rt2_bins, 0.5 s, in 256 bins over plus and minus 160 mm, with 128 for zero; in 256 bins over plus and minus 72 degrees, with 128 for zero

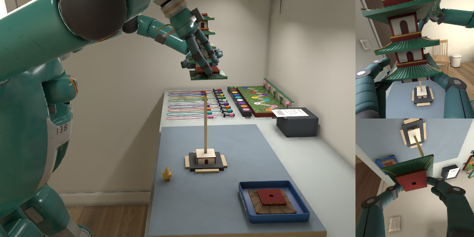R 548 -54 322, 50 0 -86, 18 98 11, 54, tips 0 -34 146, 12 30 148, -12 43 147. L 548 125 293, -1 -100 -3, -98 1 -21, 56, tips 0 29 145, 12 -58 147, -12 -29 148. Base. Camera 459 -795 464, 1 93 -36, 100 -2 -3

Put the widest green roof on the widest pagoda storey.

0 139 153 129 128 128 128 176 128 128 128 128 128 128 128 128 128 128 128 128 128 128 128 173 128 128 128 128 128 128 128 128 128 128 128 128
